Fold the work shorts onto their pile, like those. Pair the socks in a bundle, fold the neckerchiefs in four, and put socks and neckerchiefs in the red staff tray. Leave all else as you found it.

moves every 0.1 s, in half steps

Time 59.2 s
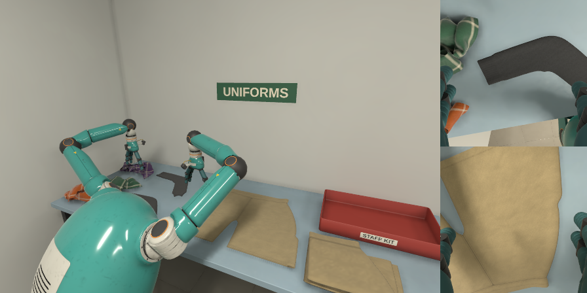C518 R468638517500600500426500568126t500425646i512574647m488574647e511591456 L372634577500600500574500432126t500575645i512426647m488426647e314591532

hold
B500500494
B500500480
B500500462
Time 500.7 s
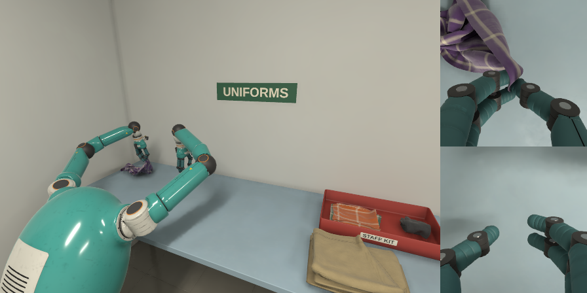C518 R449637561507598516456518412031t500475646i512523647m488523647e482602490 L370644627508597523590503456000t500505646i512495647m488496648e308610571

R504496489510504513500t500498500 L521434478516530498500
R505496487513506516500 L521440478515530500500
R506494485515506517500 L521442480517528500500
R506492485515506517500 L518442481517526500500
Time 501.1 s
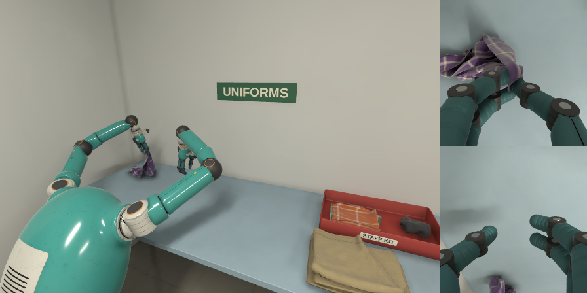C518 R450636558496596527450521416036t500473646i512526647m488526647e488604483 L375629622516593533577510436000t500505646i512495647m488496648e307605569

R506494485514506518500 L518440481517526505500e501470487
R505494487514506518500 L519444479520524508500
R505496487515506517500 L521444480522524509500
R505494487515506517500 L521444480520524508500
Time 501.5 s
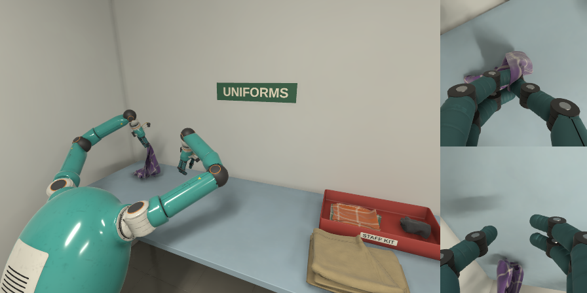C518 R450635556487592536444523420036t500473646i512526647m488526647e494607474 L379618619518589542564522427000t500505646i512496647m488496648e307599567

R506494485514506518500 L521444480520524508500
R504494484514508518500 L521444480522524509500
R503494486515508517500 L521446480522522511500
R505496487515506517500 L519446479520522510500
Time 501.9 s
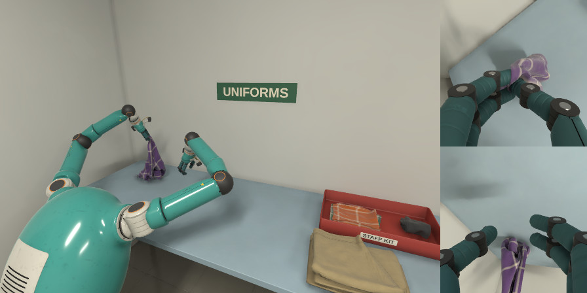C518 R451633553478585547437524426036t500473646i512526647m488526647e498610464 L383605615520583553549538422000t500505646i512496646m488496648e310594565

R505496487515506517500 L521446480520524508500
R505496487515506517500e512504449 L521446480522524509500
R505494487515506517500 L521448480522524509500
R506494485514506518500 L518448481522524509500
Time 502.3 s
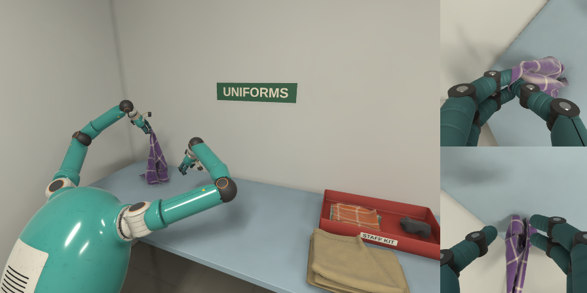C518 R452632550469575559429523433036t500473646i512526647m488526647e501611453 L388592610526574562529555422000t500505646i512496646m488496648e312590563

R504496484514506518500 L518448481520522508500
R505494487515506517500 L520446482520522508500
R505496487515506517500 L520448482522524509500
R503496486515506517500 L520448482522524509500
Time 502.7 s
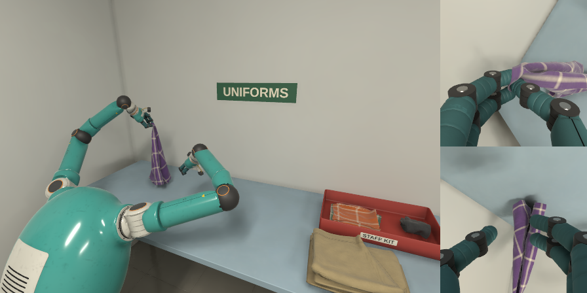C518 R453631547463563568423521439036t500473646i512526647m488526647e502613442 L393580606533565568512569429000t500505646i512496646m488496648e313586561

R503496486515506517500 L518450481522520511500
R503496486515506517500 L517448483523518511500
R503496486515506517500 L519450484525516514500
R505494487515506517500 L517450483526512515500
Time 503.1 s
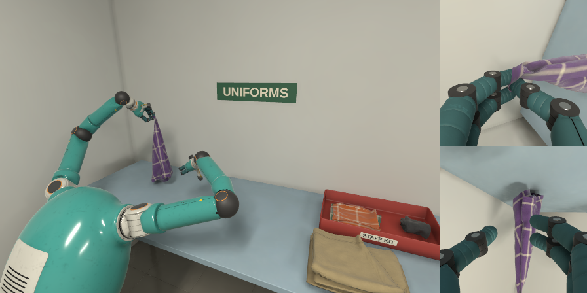C518 R453629545459550576418517445036t500473646i512526647m488526647e501613431 L397569603536556575496581441000t500505646i512497646m488496648e316582558

R505496487514506518500 L518450481529510514500e521486491
R503496486514504518500 L517450483529510514500e523488492
R503496486515504517500 L518452486526512515500e524490492
R501496486515506517500 L519452484526512515500e522494494
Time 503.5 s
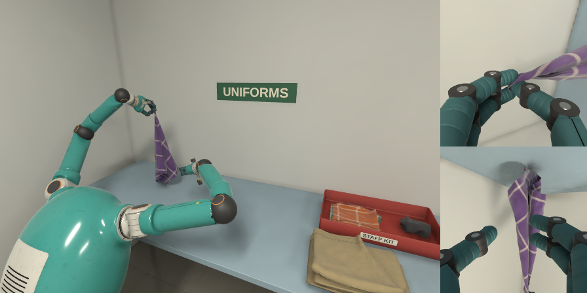C518 R454628542457536583414512450036t500473646i512526647m488526647e499612422 L401558599537544582483590460000t500505646i512497646m488496648e321579556

R501496486515506517500 L517452483528512515500e518492492
R503496488515506517500 L517452485529512514500e517492494
R503496488515506517500 L517452485527510513500e519494495
R503496488515506517500 L516454487526510515500e516494493
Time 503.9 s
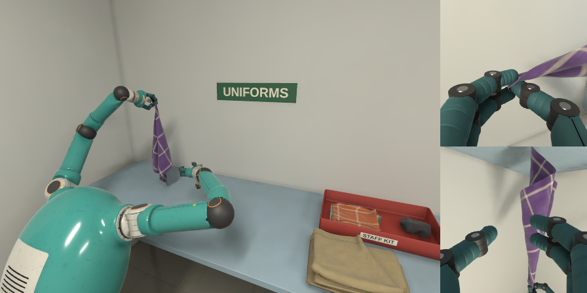C518 R455627539457522588411507455036t500473646i512526647m488526647e497611415 L404548596539532586471593478000t500505646i512497646m488496648e325578554

R504494489513506516500 L514460486525510514500i500509496
R502496490510504513500 L511464487522508511500
R501498492509502510500 L510472491516506508500
R500500496506502507500 L507482494510506506500
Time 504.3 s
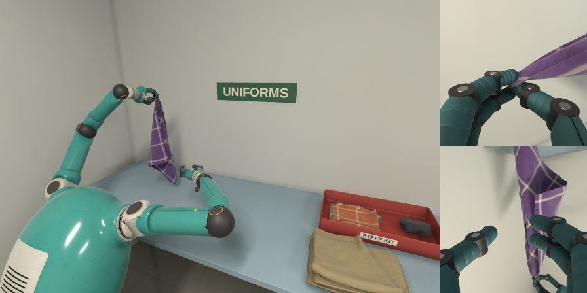C518 R456625537459510591409501459036t500473646i512526647m488526647e496616411 L407540594543522588462592496000t500505646i512497646m488496648e326576552

R499500497502502505500 L503492497506504502500
L500496500
hold
hold
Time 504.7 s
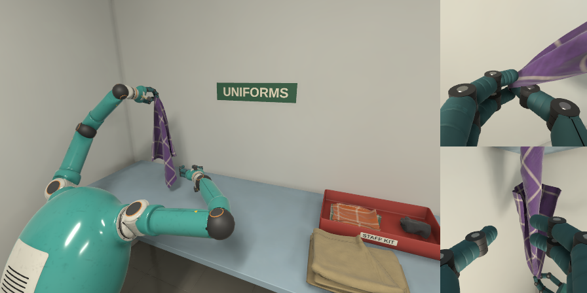C518 R455625537460509591408500460036t500473646i512526647m488526647e497618411 L407539593544521588461592498000t500505646i512497646m488496648e326576552

hold
hold
hold
hold
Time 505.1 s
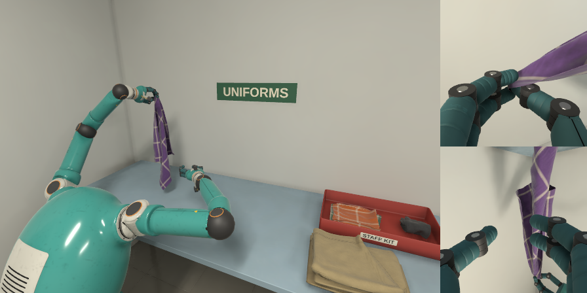C518 R455625537460509591408500460036t500473646i512526647m488526647e497618411 L407539593544521588461592498000t500505646i512497646m488496648e326576552

hold
B500498500
B500494500
B500491500
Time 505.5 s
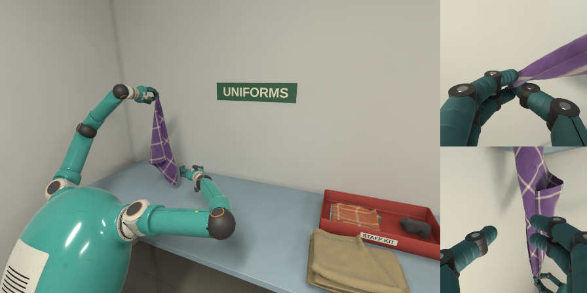C518 R457625537460509591408500460036t500473646i512526647m488526647e497618411 L408539593544521588461592497000t500505646i512497646m488496648e327576552

B500487499
B501484499
B501481500
B501479500
